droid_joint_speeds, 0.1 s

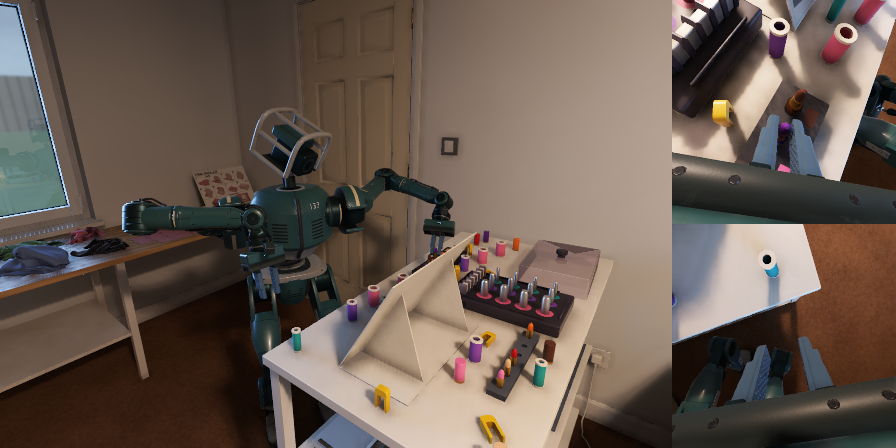R joints 117 48 -101 127 -80 80 54, 376 -141 131, 19 8 -98, 41 -91 0, 33. L joints 75 138 -86 117 136 -65 105, 206 489 90, 47 -42 -78, -67 -74 0, 14. Torso joints 250. Base. Camera 1306 -232 603, -91 28 -30, 31 95 -3

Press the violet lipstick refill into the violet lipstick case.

[0.00, 0.00, 0.00, 0.00, 0.00, 0.00, 0.00, 0.70, 0.01, -0.02, -0.10, 0.01, -0.03, 0.07, -0.04, 0.93, 0.000, 0.000, 0.000, 0.00]
